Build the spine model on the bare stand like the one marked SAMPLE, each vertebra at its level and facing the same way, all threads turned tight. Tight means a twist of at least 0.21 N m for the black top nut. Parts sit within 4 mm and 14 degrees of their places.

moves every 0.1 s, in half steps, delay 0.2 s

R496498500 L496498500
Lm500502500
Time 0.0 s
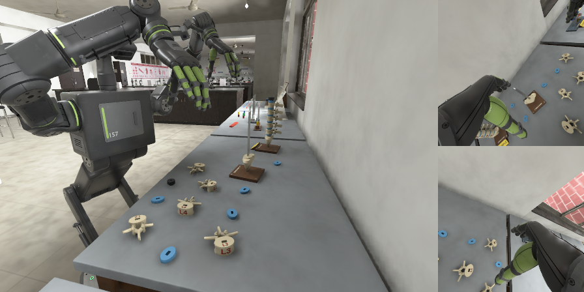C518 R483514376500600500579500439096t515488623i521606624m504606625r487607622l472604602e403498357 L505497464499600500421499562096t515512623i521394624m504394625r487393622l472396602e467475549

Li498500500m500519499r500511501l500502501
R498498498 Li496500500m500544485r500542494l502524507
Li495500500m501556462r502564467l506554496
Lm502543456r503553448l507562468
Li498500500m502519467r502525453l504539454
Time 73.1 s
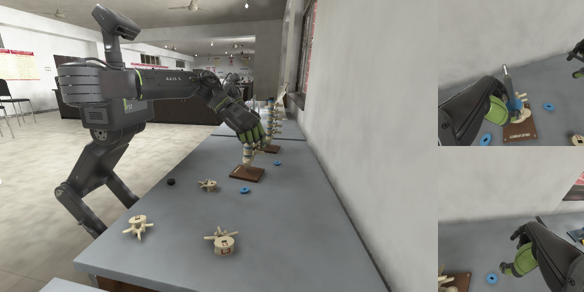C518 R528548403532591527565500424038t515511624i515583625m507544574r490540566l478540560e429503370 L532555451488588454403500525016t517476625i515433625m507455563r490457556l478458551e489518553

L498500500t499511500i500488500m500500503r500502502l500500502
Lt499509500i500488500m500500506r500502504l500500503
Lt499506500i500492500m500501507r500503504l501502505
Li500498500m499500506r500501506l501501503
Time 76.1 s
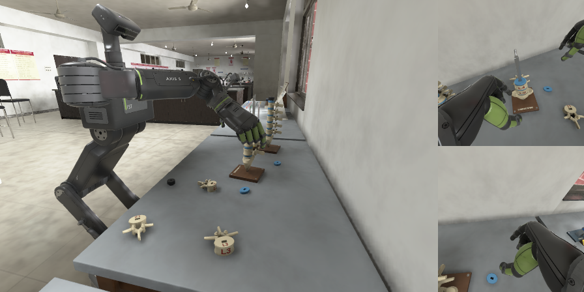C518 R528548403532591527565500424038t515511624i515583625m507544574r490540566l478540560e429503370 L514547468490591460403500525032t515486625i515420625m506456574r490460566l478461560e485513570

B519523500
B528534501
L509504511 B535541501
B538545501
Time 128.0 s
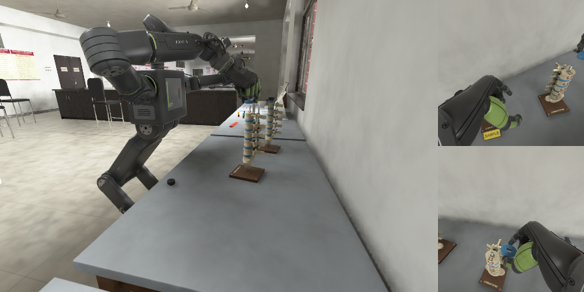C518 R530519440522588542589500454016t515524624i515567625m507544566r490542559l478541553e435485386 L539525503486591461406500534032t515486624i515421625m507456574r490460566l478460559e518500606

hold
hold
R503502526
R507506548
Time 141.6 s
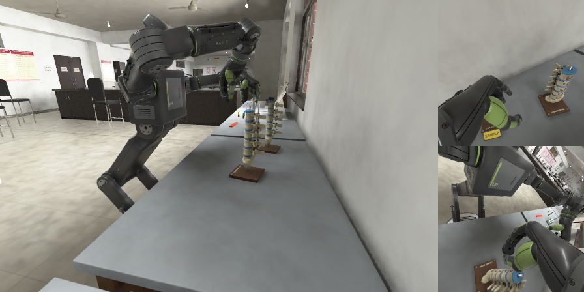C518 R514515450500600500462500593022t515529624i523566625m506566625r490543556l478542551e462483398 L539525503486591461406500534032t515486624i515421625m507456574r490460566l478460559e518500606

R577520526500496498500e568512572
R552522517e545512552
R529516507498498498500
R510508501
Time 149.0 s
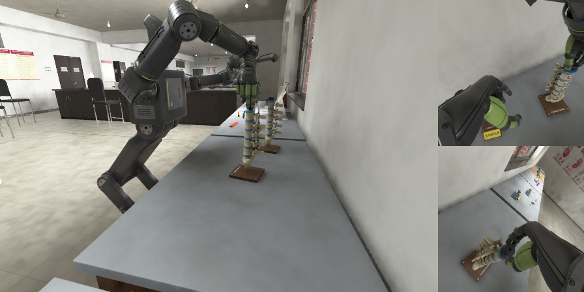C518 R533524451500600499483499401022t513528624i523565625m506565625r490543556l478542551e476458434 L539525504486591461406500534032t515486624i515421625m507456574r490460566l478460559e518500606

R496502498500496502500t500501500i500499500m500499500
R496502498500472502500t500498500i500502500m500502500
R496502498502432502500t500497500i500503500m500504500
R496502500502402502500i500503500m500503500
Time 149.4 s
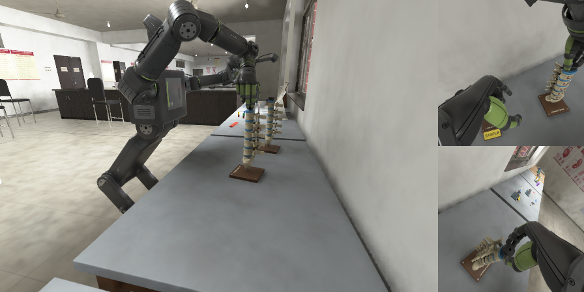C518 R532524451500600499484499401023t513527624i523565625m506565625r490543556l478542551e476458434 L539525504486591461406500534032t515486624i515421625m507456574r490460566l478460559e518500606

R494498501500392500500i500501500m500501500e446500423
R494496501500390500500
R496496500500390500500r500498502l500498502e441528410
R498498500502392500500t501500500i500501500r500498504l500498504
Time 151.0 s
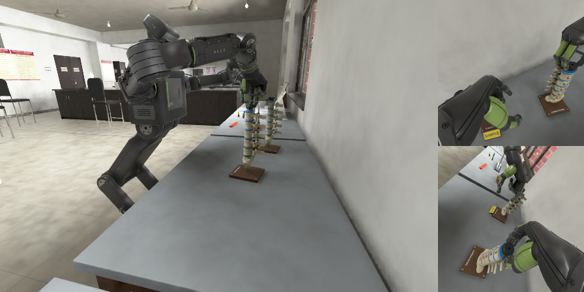C518 R532524450499600500546501589030t515524624i523569625m506569625r490541564l479539559e460491393 L539525503486591461406500534032t515486624i515421625m507456574r490460566l478460559e518500606

R498498502498390500500r500499501e580498576
R498500502498390500500
R498498500498404498500e560482578
R496498500498444500500
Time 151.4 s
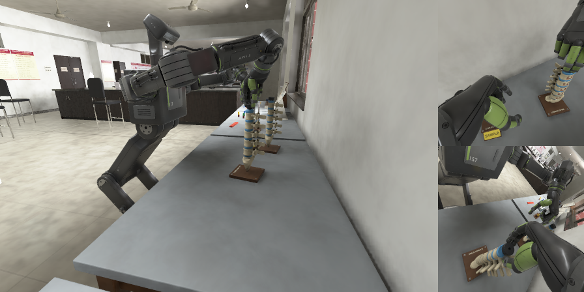C518 R532524450500600500468500595030t515524624i523569625m507569626r490540565l479539559e476494406 L539525503486591461406500534032t515486624i515421625m507456574r490460566l478460559e518500606

R496496498498482500500
hold
hold
hold
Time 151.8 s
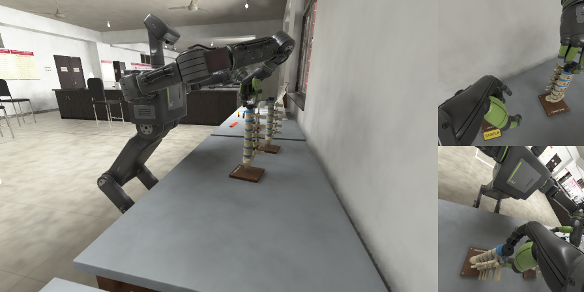C518 R532524451499600500429499571030t515524624i523569625m507569626r490540566l479539559e484492416 L539525504486591461406500534032t515486624i515421625m507456574r490460566l478460559e517500606

hold
R498500502
R498500502
hold
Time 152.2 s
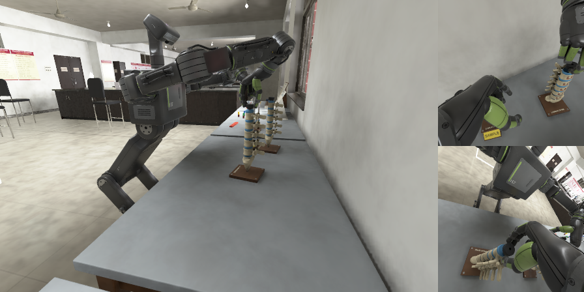C518 R532524450499600500430500571030t515524624i523569625m507569626r490540566l479539559e484492416 L539525504486591461406500534032t515486624i515421625m507456574r490460566l478460559e517500606

hold
R498500500t500503500m500497500
R498500500500504500500t500505500i501496501m500494500
R498500500500512500500t500505500
R498498498500522500500t500505500i500499500m500499499
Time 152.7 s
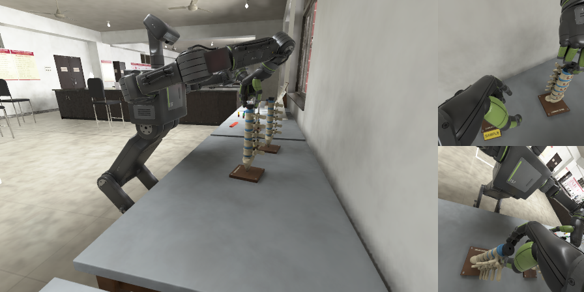C518 R533525451500600500430500571029t515525624i523569625m507569626r490540566l479539559e484492416 L539525504486591461406500534032t515486624i515421625m507456574r490460566l478460559e517500606

R498498498500554498500t501505499i499498499m499497498e466496457
R498498498500588498500t502512497i499495498m499493497r500500498l500500498
R496498496502606500500t503519494i499490497m499490496r500500497l501500497
R496496498502610500500t503519494m500491497e418494428
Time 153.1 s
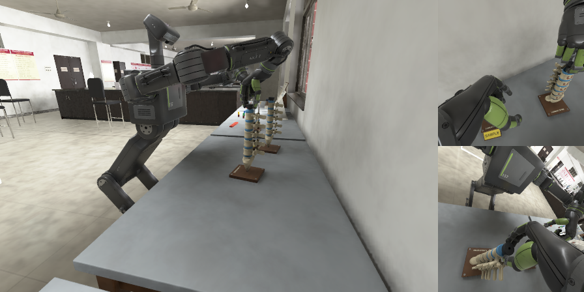C518 R533525451500600499446501584024t514528625i524568626m507566625r490540566l479539559e481492411 L539525504486591461406500534032t515486624i515421625m507456574r490460566l478460559e517500606

R496496500502610500500t504520494i498489497m500491497r500500497l501501497
R494496503502608500500t504519494r500500497
R496496502502604500500l500500498e432466469
R496496504502598500500t505519494r500500497l500500498
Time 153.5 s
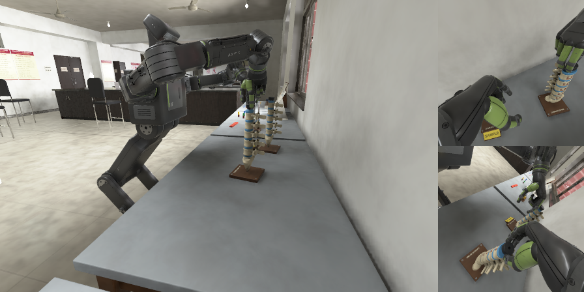C518 R533525450500600499522501598021t513529624i524567625m506563625r490540563l479539556e464490397 L539525503486591461406500534032t515486624i515421625m507456574r490460566l478460559e517500606

R496496504500592498500e458446498
R496496504500590498500r500501497l500501498
R497498506500588500500
R497498506500590500500
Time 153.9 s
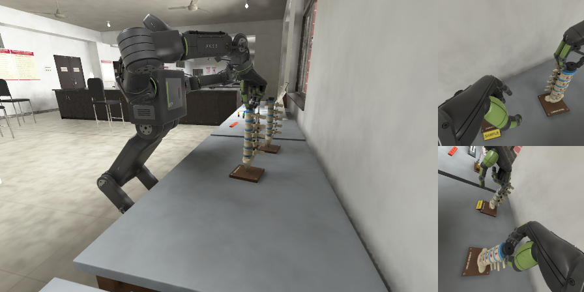C518 R533525450499600499581501558021t513529624i524566625m506563625r490540559l479540553e452482393 L539525503486591461406500534032t515486624i515421625m507456574r490460566l478460559e518500606

R497498506500590500500r499501499l500501499e518442542
R499498506500598500500
R499498506498604500500
R501498506498608500500t506520493r500501499l500501499e557444587
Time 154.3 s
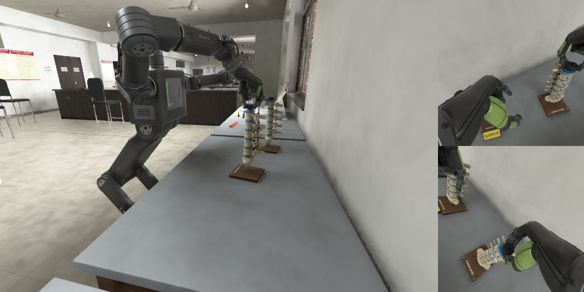C518 R532525450499600500600501497021t513529624i524566625m506563625r490541557l479541552e452471398 L539525503486591461406500534032t515486624i515421625m507456574r490460566l478460559e518500606

R501500506498610500500
R500498504498610500500e562466596
R502498504498610500500
R502498502498610500500
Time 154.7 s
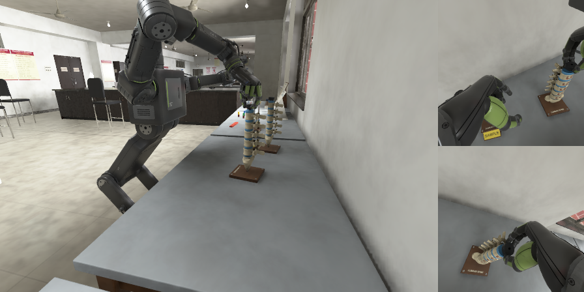C518 R532525450499600501569501428021t513529624i523566625m506563625r490542556l478542551e463460414 L539525503486591461406500534032t515486624i515421625m507456574r490460566l478460559e518500606

R502498502498608500500m500493498r500501500e552510575
R504498502498576500500
hold
R502498498500506498500
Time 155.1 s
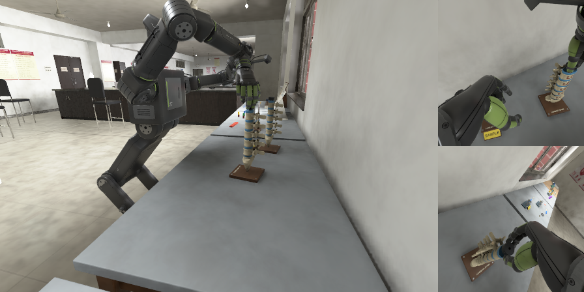C518 R532525451499600500496500400021t513529624i523566625m506563625r490542556l478542551e475459431 L539525504486591461406500534032t515486624i515421625m507456574r490460566l478460559e518500606

hold
Rt508520494m500492497
Rt507517495i499491497m500493497
R502498498500498500500t503507498i499496499m500497499
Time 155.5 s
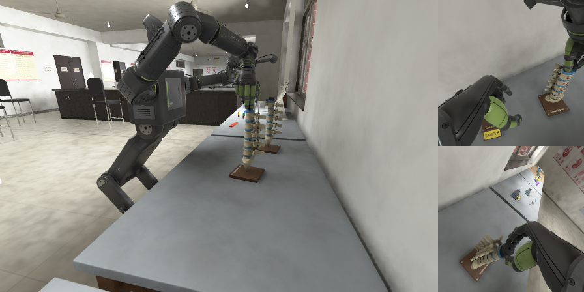C518 R532525451500600499483499402021t513529624i523566625m506563625r490543556l478542551e476459433 L539525504486591461406500534032t515486624i515421625m507456574r490460566l478460559e518500606

R500498498500490498500t499499500i500501500m500501500
R500498498500458498500t499497500i500503500m500503500
R500498498500418500500t500497500i500504500m500504500e463488450
R500498498500394500500
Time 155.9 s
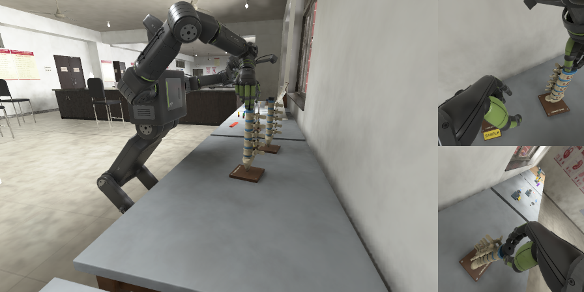C518 R532525451500600499485499401022t513528624i523567625m506564625r490543556l478542551e476459433 L539525504486591461406500534032t515486624i515421625m507456574r490460566l478460559e518500606

R498496498500388500500t500499500i500499500e444504419
R496498498500390500500
R496496500500390498500
R496498500502390498500t501500500m500502500r500498503l501498502e443548411
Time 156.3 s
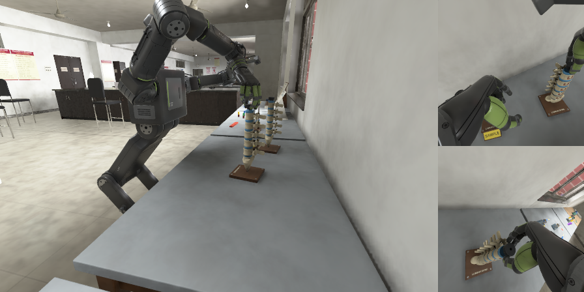C518 R532525451499600500552500414029t513525624i523570625m506567625r490543556l478542551e466458419 L539525504486591461406500534032t515486624i515421625m507456574r490460566l478460559e518500606

R498496500502392500500
R498496500500396500500
R500498498500406498500i500501500r500500502l500500502e473556452
R502498498500412498500r500500502l500499503
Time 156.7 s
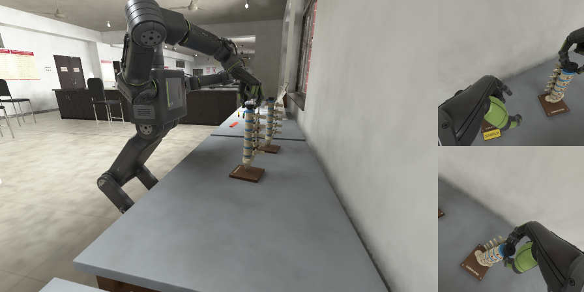C518 R532525451499600500598501478029t513525624i523568625m506569625r490541558l479541552e454467401 L539525503486591461406500534032t515486624i515421625m507456574r490460566l478460559e518500606

R502496500500412498500t501500500l500499503e509568473
R502496500500412500500r500500502l500499504e528584479
R500500498500408500500r500500502
R498500500500404500500
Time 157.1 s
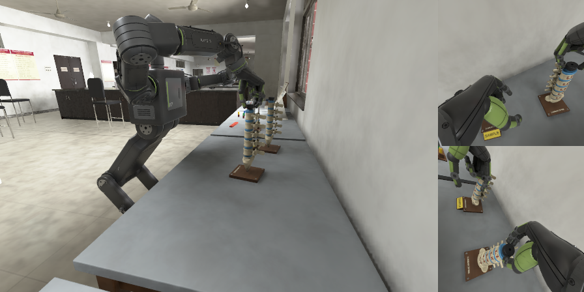C518 R532525451500600499590500545030t514524624i524569625m506569625r490541561l478539555e451480393 L539525503486591461406500534032t515486624i515421625m507456574r490460566l478460559e518500606

R498498502500396498500r500500502l501500502
R498498502498392498500r500500502
R498498502498390498500r500500502e582510558
R498500502498390500500r500500502
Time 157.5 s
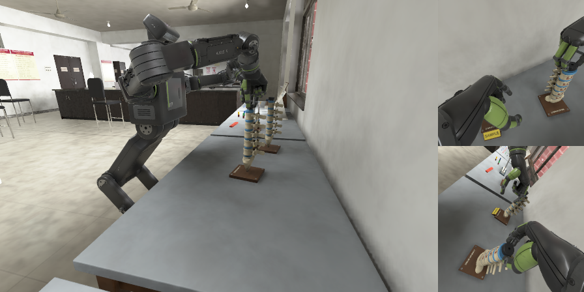C518 R533525450500600500539500592030t515524624i524569625m506569625r490541563l478539558e461492394 L539525503486591461406500534032t515486624i515421625m507456574r490460566l478460559e518500606

R498498502498388500500
R498500500498390500500r500499501e573492587
R498498500498418498500e547478568
R496498500498460498500
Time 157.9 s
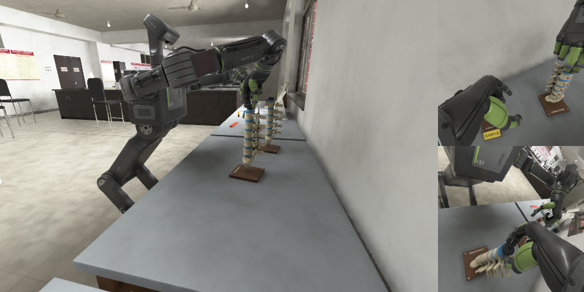C518 R533525451500600500460500592030t515524624i524569625m506569625r490541565l479539559e478494407 L539525503486591461406500534032t515486624i515421625m507456574r490460566l478460559e518500606

hold
R496498496498500500500
R498498498m500499500
Rt500504500i500496500m500495500
